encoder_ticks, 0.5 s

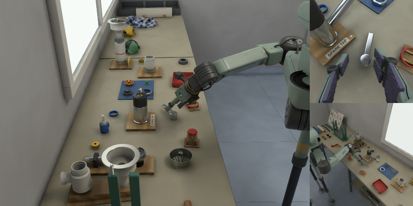R joints 115 99 -89 134 -121 75 80, 552 -381 77, 37 -51 -78, -81 -58 0, 53. Torso joints 585. Base. Camera 753 729 738, -10 -86 -50, -99 12 -2
3352,3172,1033,3567,667,2900,2960,53,585,0,0,2048

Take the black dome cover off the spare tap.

3183,3253,1134,3443,807,2987,2977,79,585,0,0,2048
